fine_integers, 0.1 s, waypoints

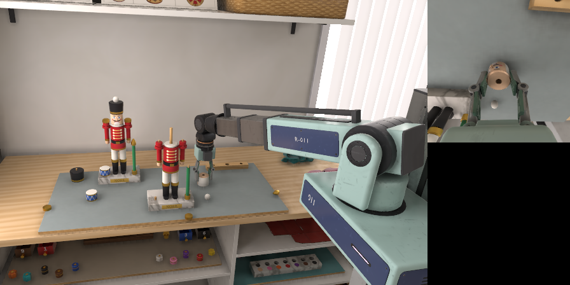R 313 -593 47, 0 0 -100, -100 -10 0, 43. Base. Camera 585 594 705, -23 -89 -38, -97 23 6
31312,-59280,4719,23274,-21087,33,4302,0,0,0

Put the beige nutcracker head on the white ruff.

31370,-59209,7589,21977,-22431,34,3321,0,0,0
